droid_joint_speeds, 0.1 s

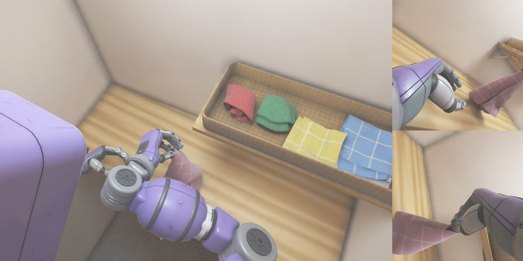R joints 68 15 -74 124 -1 -106 27, 439 23 1052, 48 -40 -78, 78 61 17, 0, tips 13 40 124, 21 49 125, 3 49 127, -13 47 121. L joints -1 29 4 89 120 -48 -19, 385 201 885, 14 -97 -21, -99 -14 0, 28, tips 15 -25 124, 21 -68 125, 4 -68 125, -13 -69 122. Torso joints 505. Base. Camera 183 -213 1748, 42 26 -87, 44 -90 -5

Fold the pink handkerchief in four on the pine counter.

[0.00, 0.01, 0.01, 0.01, 0.00, 0.01, 0.00, 1.00, 0.000, 0.000, 0.000, 0.000, 0.000, 0.000, 0.000, 0.000, 0.000, 0.000, 0.000, 0.000, 0.13, -0.19, -0.25, 0.04, -0.14, 0.12, 0.07, 0.70, 0.000, 0.000, 0.000, 0.000, 0.000, 0.000, 0.000, 0.000, 0.000, 0.000, 0.000, 0.000, 0.000, 0.000, 0.000, 0.00]
